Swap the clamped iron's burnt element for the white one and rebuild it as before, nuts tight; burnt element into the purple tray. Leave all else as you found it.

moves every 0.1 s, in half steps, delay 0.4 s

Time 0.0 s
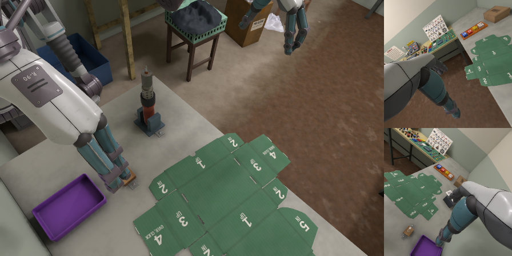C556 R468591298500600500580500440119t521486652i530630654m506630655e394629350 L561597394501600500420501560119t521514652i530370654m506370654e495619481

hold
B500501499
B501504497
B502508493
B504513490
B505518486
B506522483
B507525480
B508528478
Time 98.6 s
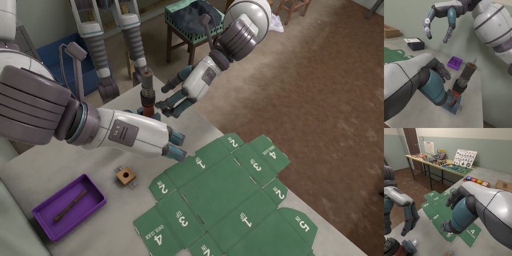C556 R494614318522588542593495462050t521523653i530593655m506593655e386622373 L494636368429570507511502599043t522475653i530411655m506413655e574620496

L479500474m500504499
L525498468500498500500i500501500m500501500
L569500474500498500500
L591502485
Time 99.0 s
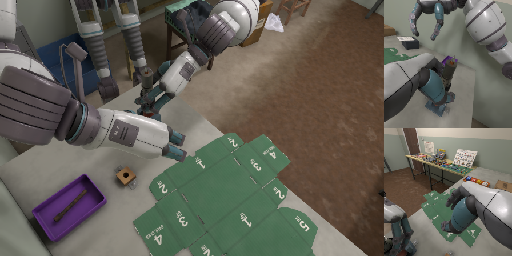C556 R494614318522588542593495462050t521523653i530593655m506593655e386622373 L479637370428570505509502600043t522473653i530410655m506410655e571624495

L592498500500496500500t495490499
L567498513t495486499
L516502530500498500500t498495500
L473500533t500499500
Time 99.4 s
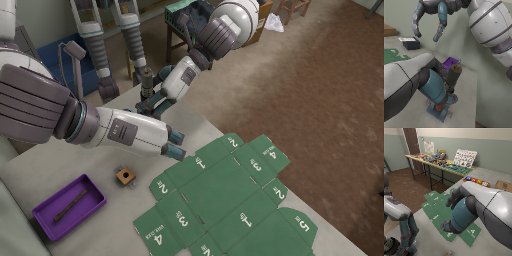C556 R494613319522588542593495462050t521523653i530593655m506593655e386622373 L487637365428570504508502600051t525483654i530412655m506411655e571623493

L433500527501498498500t501502500
L414500513
L416502494500498500500
L435502481i500506499
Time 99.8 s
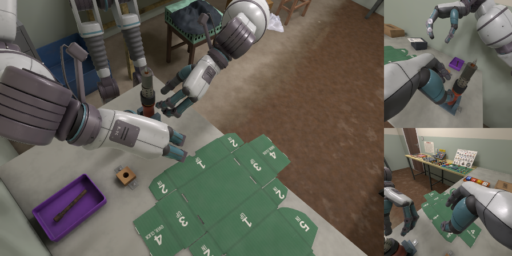C556 R494614318522588542593495462050t521523653i530593655m506593655e386622373 L493637369428570503506502600039t520471653i530412655m506411655e574621500

L479500472500498500500
L527498469
L571502476500498500500i500499500
L592500489e533470521
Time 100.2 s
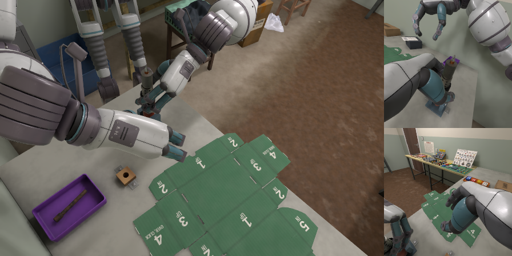C556 R494614318522588543593495462050t521523653i530593655m506593655e386622373 L479637369428570502504502600042t521473653i530411655m505410655e570625497

L591500504500496500500t496490499e537468535
L566500517t496486498
L516504530t499495499
L470500535500498500500t500499500
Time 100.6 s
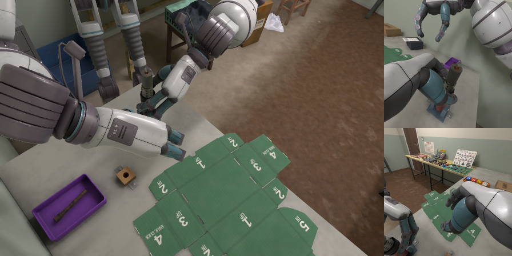C556 R494613319522588542593495462050t521523653i530593655m506593655e386622373 L487637365429570501503502600051t524483654i530411654m506411655e571623495

L429498526t501502501
L412500508500498500500
L415500490500498500500i501503500
L435502479i501507500
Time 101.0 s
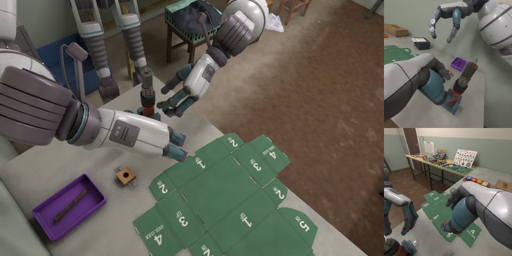C556 R494614318522588542593495462050t521523653i530593655m506593655e386622373 L494637369428570500501502600039t520471653i530411654m506411655e575621501

L484500472500498500500i500502500
L529498469
L572500479500498500500
L591502491t499498499
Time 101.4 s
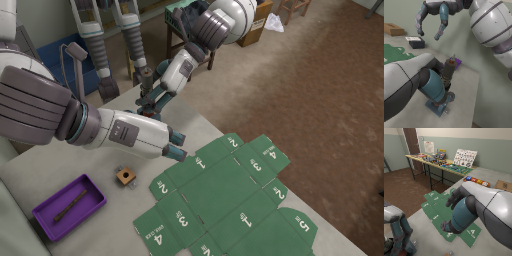C556 R494614318522588543593495462050t521523653i530593655m506593655e386622373 L478637369428570498499502600042t521473654i530411655m506410655e568627496

L592498508498496499500t496490498
L570500518t496486498
L534502519t499495499
Lt500499500
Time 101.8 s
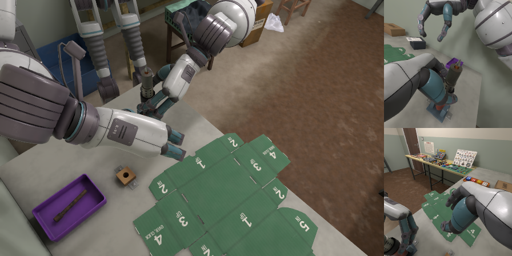C556 R494613319522588542593495462050t521523653i530593655m506593655e386622373 L487637365428570498498502600052t524484654i530412655m506411655e571624497

Lt501502501
hold
hold
hold
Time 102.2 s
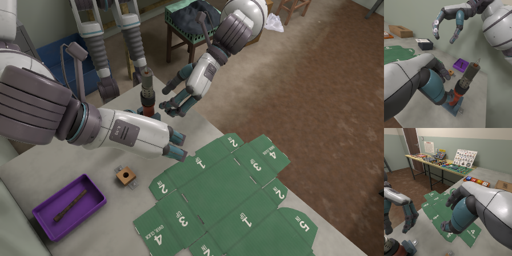C556 R494613319522588542593495462050t521523653i530593655m506593655e386622373 L496637368428570496497502600039t521471653i530412655m506411655e574621503

L481500513
L457500524500498500500
L426500521
L413500504500498500500
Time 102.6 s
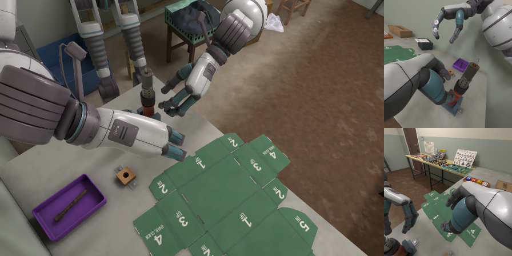C556 R494614318522588542593495462050t521523653i530593655m506593655e386622373 L496637368429570496497502600041t521473654i530412655m506411655e574621502

L416500486500498500500
L436502476
L484500472500498500500
L531498470e509486484
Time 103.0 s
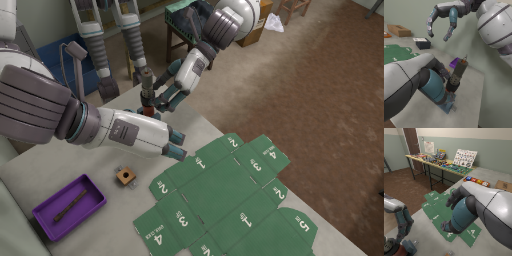C556 R494613319522588542593495462050t521523653i530593655m506593655e386622373 L487637371429570495495502600044t521473654i529406655m506411655e572624503

L573500483500498500500e530470510
L591500498500498500500
L591498512500496500500t496490498
L566500523t496485498
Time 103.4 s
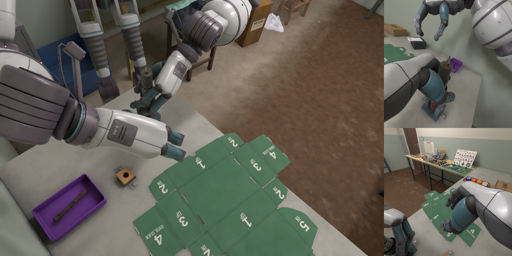C556 R493613318522588542593495462050t521523653i530593655m506593655e386622373 L478637366429570494494502600041t521473654i530411655m506411655e566629496

L513502531500498500500t499494499
L468500530t500499500
L427500519500498500500t501502501
L411502501
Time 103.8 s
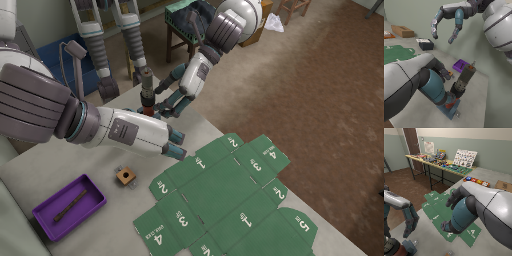C556 R494613319522588542593495462050t521523653i530593655m506593655e386622373 L494637367429570493492502600043t522474653i530411655m506411655e572623501

L418500482500498500500
L438500472i501506500
L484500470500498500500i500502500
L532500472
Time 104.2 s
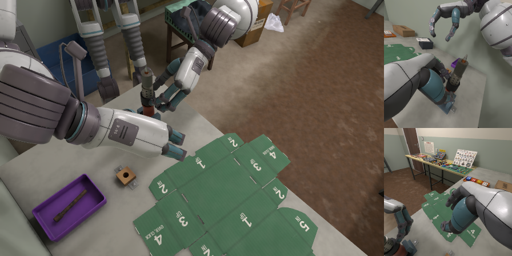C556 R494613319522588542593495462050t521523653i530593655m506593655e386622373 L485637371429570491490502599044t521473654i529406655m505409655e569627503

L574500486500498500500
L592500502500498500500t499498499i500499500
L589498516500496500500t496490498e544462546
L563500526t496485498
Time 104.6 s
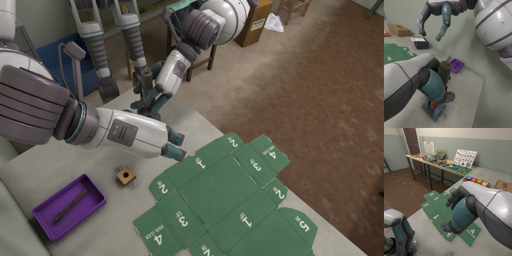C556 R493613319522588542593495462050t521523653i530593655m506593655e386622373 L479637365429570491489502599043t523475654i530412655m506411655e565629497

L511502533t499494499
L466502529500498500500t500499500
L426500514t501502501
L411500497500498500500
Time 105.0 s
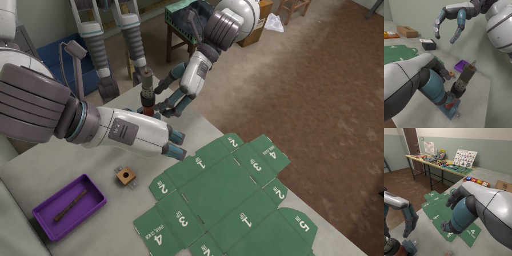C556 R494613319522588542593495462050t521523653i530593655m506593655e386622373 L494637367429570490487502599043t522474653i530411655m506411655e571625502

L419500478
L441502469500498500500i500506499
L488500467m501504499
L533498475500498500500i500501500
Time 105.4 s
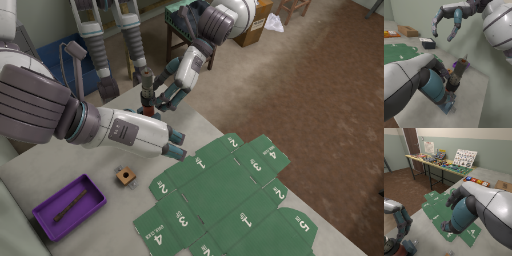C556 R494613319522588542593495462050t521523653i530593655m506593655e386622373 L486637371429570488486502599043t521472653i529406655m506411655e571626507

L575498490500498500500
L592502506t499498499
L590498520500496500500t495490498
L562500530t495485498
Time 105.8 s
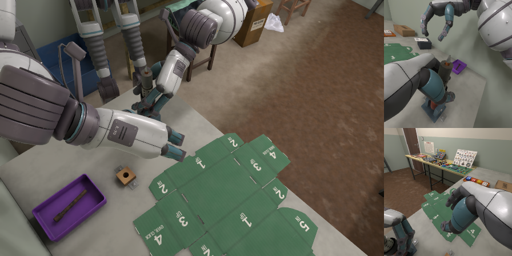C556 R494613318522588542593495462050t521523653i530593655m506593655e386622373 L478637365429570487485502599041t521473654i530412654m506411654e563632498

L509502532500498500500t499494499
L464500526t501500500
L427500510500498500500
L412502493
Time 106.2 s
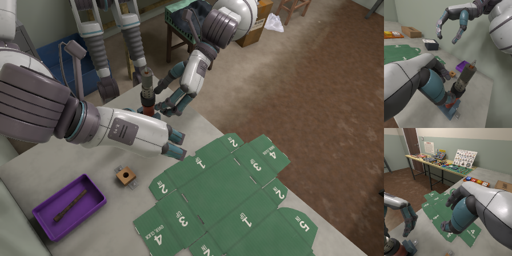C556 R494613319522588542593495462050t521523653i530593655m506593655e386622373 L494637368430570486482502598042t521474653i530412655m506412654e570626504

L418502474500498500500m500499500e455538450
L439500466m500502500
L487498469500498500500
L535498475
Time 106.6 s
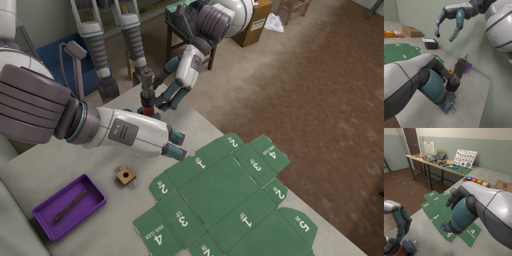C556 R494613319522588542593495462050t521523653i530593655m506593655e386622373 L486637371430570485481502598042t521472653i529407655m506412654e569628508

L576502493500498500500
L593500511500498500500
L589498524500496500500t496490499
L564500531t496486499
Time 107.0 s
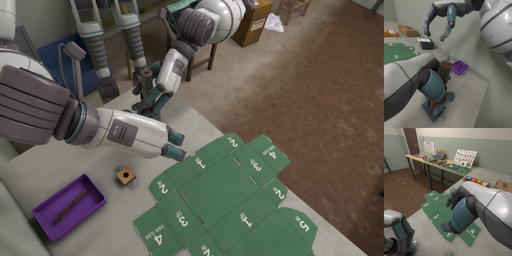C556 R494613318522588542593495462050t521523653i530593655m506593655e386622373 L478638365430570484480502598040t522472653i530412655m506411655e562633499

L528502524t499495500
L507500511t500499500
Lt501501500
hold
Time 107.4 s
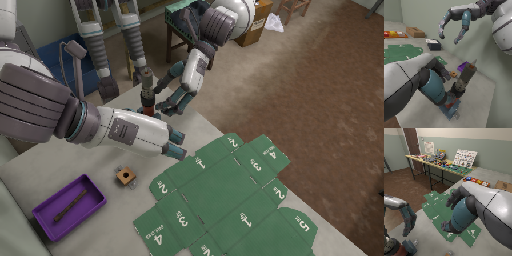C556 R494613319522588542593495462050t521523653i530593655m506593655e386622373 L494638368430570483478502597042t522474653i530412655m506411655e569627506

Lt500501500
Lt500501500
L497500501
L478500510
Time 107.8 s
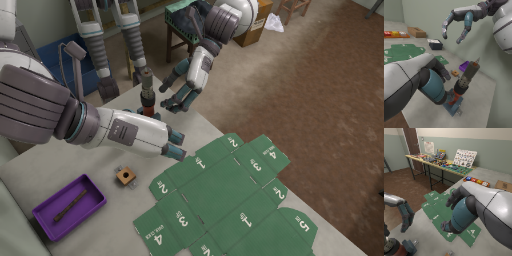C556 R494613319522588542593495462050t521523653i530593655m506593655e386622373 L496638370430570483478502598040t521472653i530412655m506411655e571626510

L453500515500498500500
L427500506
L414500487500498500500
L419502470500498500500
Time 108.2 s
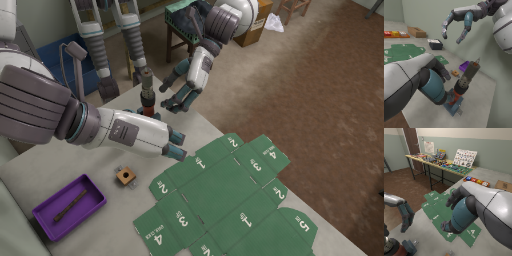C556 R494613319522588542593495462050t521523653i530593655m506593655e386622373 L495638371430570483478502598041t521473653i530412655m506411655e571626510

L442502465500498500500
L491500468
L536500478500498500500e518484491
L575500496e541468522
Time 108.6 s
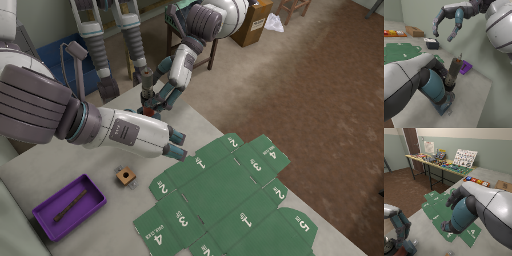C556 R494614319522588542593495462050t521523653i530593655m506593655e386622373 L482638370431570482476502597044t521473653i530409655m506408655e565632507

L592500515500496500500e549462545
L588498528t495490499e547462557
L558500535t496485499e535470555
L506502533500498500500t499494499e509494537
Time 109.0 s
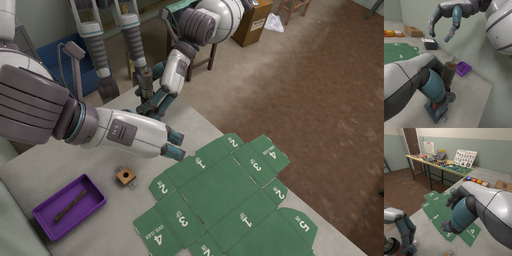C556 R494613319522588542592495462050t521523653i530593655m506593655e386622373 L483638365431570481475501597050t525481654i530412655m506411655e562633502

L463500524t500499500
L425500504500498500500t501502500
L413500483
L420502466500498500500
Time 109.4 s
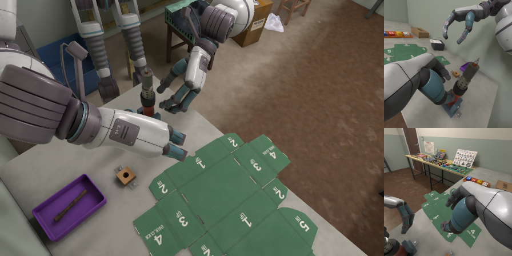C556 R494614319522588542593495462050t521523653i530593655m506593655e386622373 L495638371431570479473502596039t520471653i530412655m506411655e569628512

L445502462
L491500468500498500500
L538498479
L575500501500498500500
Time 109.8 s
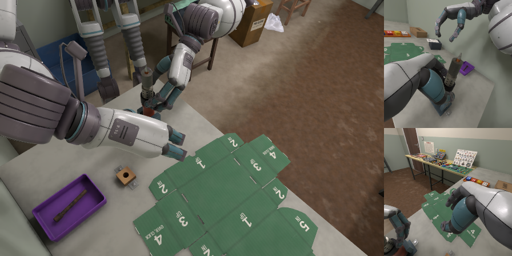C556 R494614318522588542593495462050t521523653i530593655m506593655e386622373 L482638370432570478471502596043t521472653i530409655m506408655e563634508

L591500518500498500500
L584498533500496500500t495490499
L557500537t496485499e537468556
L504504535t499494499
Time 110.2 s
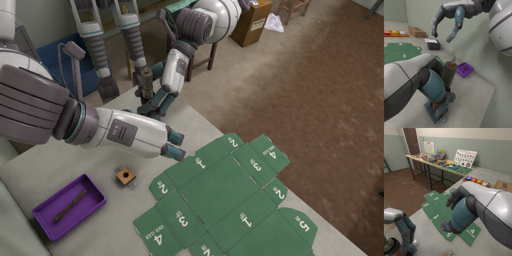C556 R493613318522588542592495462050t521523653i530593655m506593655e386622373 L481638364432570478471502596047t524478654i530412655m506411655e558636501

L462500521500498500500t500499500
L424500501t501502500
L412500478500498500500
L424502463500498500500
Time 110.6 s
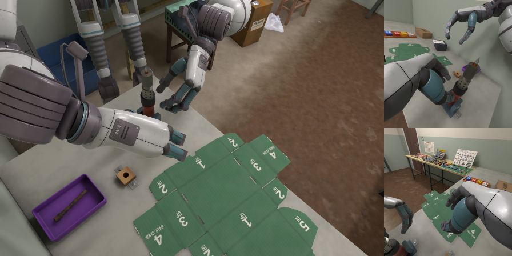C556 R494613319522588542593495462050t521523653i530593655m506593655e386622373 L495638372432570476468502595039t520471653i530412655m506411655e567630513

L446502460
L494500467
L538498481500498500500
L574498505e544468527
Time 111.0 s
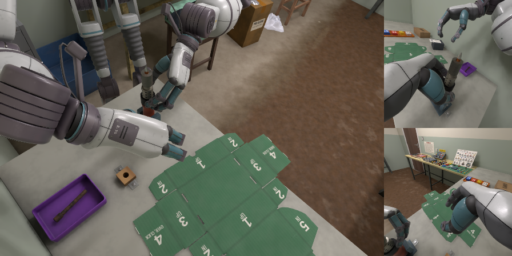C556 R494614319522588542593495462050t521523653i530593655m506593655e386622373 L482638370433569475467502594043t521473653i530409655m506408655e560636509

L589500524500496500500e555460551
L585498536t496490499
L557500539501498498500t497485499
L508500528506498489500t499494500
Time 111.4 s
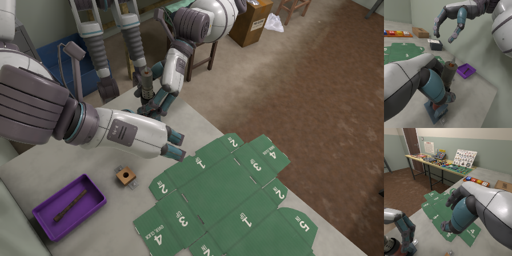C556 R494613318522588542592495462050t521523653i530593655m506593655e386622373 L481638364433570474466502594047t524479654i530412655m506411655e556638502

L472496510509496478500t500499500
L454492494512494470500t501502500
L454492485513494466500
L459494478515494467500
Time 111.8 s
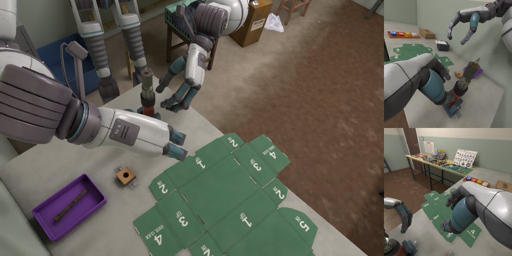C556 R494614319522588542593495462050t521523653i530593655m506593655e386622373 L495638372436572473464502593039t521471653i530412655m506411655e565632514

L464494476514496471500
L476496484508498482500
hold
Lt502496500
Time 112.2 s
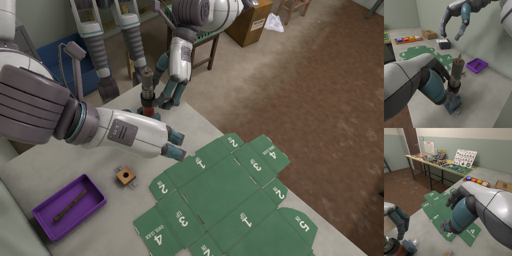C556 R494613318522588542593495462050t521523653i530593655m506593655e386622373 L487638370451584477461502592040t521472653i530412655m506411655e561635503

hold
Lt502495500
Lt501497500i500504500m500504500
Lt501498500i500506500m500505500
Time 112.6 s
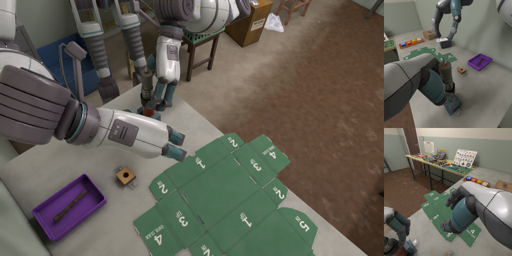C556 R494613319522588542593495462050t521523653i530593655m506593655e386622373 L484637368461590480459502591044t520476654i530412655m506411655e557635491

Li500506500m500505500
L501500498i500506500m500505500
Li500506500m500505500
L501500498i500501500m500505500
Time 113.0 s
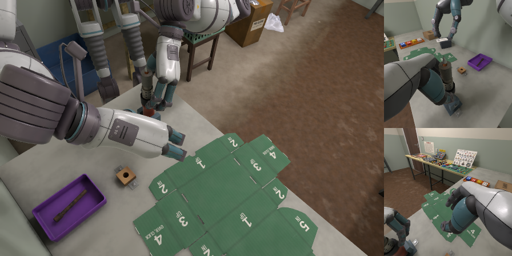C556 R494613319522588542593495462050t521523653i530593655m506593655e386622373 L484637368461590480459502591042t521476654i530414655m506413655e557635491

Lm500502499
Lt502479496i500513496m500505498
Lt504462489i500524492m500510496
Lt506450482i499532487m500515494
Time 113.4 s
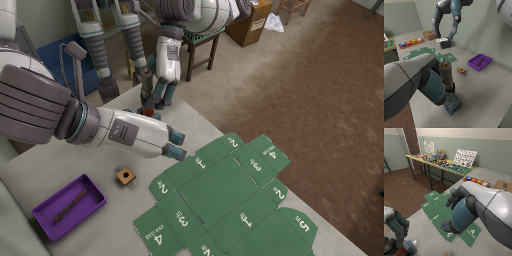C556 R494613319522588542593495462050t521523653i530593655m506593655e386622373 L484637368461590480459502591037t521477654i530419655m506419655e557635490

L501500498500502500500
L501498498500508500500t506451482i500532487m501515494
L503500499500516500500
L503500499500524500500
L501498496500526500500
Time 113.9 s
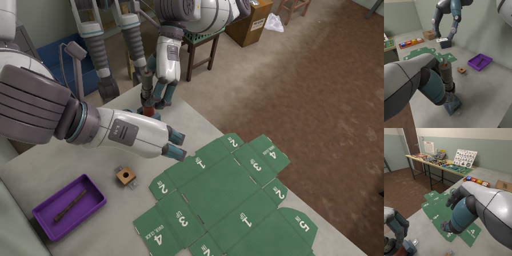C556 R494613319522588542593495462050t521523653i530593655m506593655e386622373 L484637368461590480459502591034t521474653i529420655m505420654e557635490

L500498494500528500500
L499496496497528501500e531470495
L499498496497528501500
L499498496497528501500
